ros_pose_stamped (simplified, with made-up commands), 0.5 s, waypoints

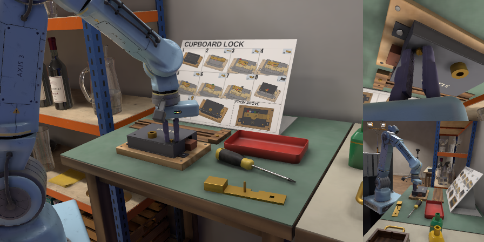R 421 44 71, 0 0 -100, -93 36 0, 13. Base. Camera 124 -684 375, 40 86 -32, 90 -44 -7
pose: {position: {x: 0.4207, y: 0.0436, z: 0.0711}, orientation: {x: 0.565, y: -0.825, z: -0.001, w: 0.001}}
gripper: {position: 0.0128}
base: {forward: 0.0000, left: 0.0000, turn_left: 0.000}

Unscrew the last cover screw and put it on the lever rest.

pose: {position: {x: 0.4211, y: 0.0416, z: 0.0712}, orientation: {x: 0.564, y: -0.826, z: 0.000, w: 0.000}}
gripper: {position: 0.0000}
base: {forward: 0.0001, left: 0.0000, turn_left: 0.000}
